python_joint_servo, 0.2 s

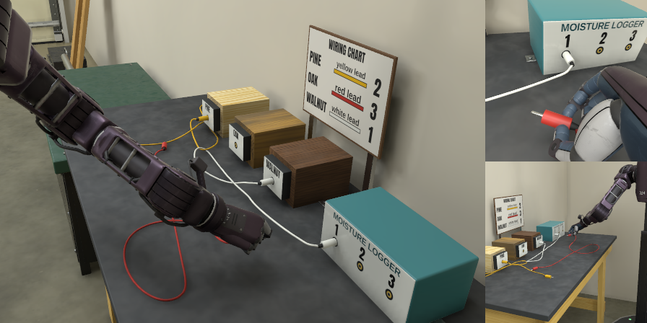R joints 51 -1 125 116 8 -66 -31, 224 -504 58, 54 -12 -83, -23 -97 -1, 3, tips 15 28 90, 15 48 92, 6 37 53, -8 35 47, -18 35 43. Torso joints 775. Base. Camera -487 -503 586, 89 2 -46, 3 -100 2
arm.servo_j([0.895, -0.020, 2.190, 2.029, 0.143, -1.149, -0.539])
arm.gripper.move(0.003)
arm.move_thumb(0.015, 0.028, 0.090)
arm.move_index(0.015, 0.048, 0.092)
arm.move_middle(0.006, 0.037, 0.053)
arm.move_ring(-0.008, 0.035, 0.047)
arm.move_little(-0.018, 0.035, 0.043)
torso.move(0.775)
base.move(0.000, 0.000, 0.000)

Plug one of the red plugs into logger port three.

arm.servo_j([0.900, -0.026, 2.189, 2.032, 0.143, -1.142, -0.540])
arm.gripper.move(0.000)
arm.move_thumb(0.017, 0.044, 0.082)
arm.move_index(0.018, 0.033, 0.082)
base.move(-0.028, -0.010, -0.049)
